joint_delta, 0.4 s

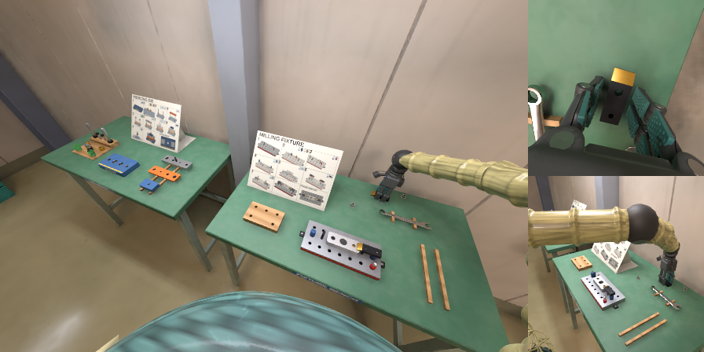R joints 93 37 52 63 -70 -59 128, 908 -410 870, 0 0 -100, 95 -32 0, 47. Torso joints 791. Base. Camera 130 19 1643, 69 17 -70, 24 -97 0

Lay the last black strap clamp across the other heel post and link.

R500501500501500501500476 B500500500
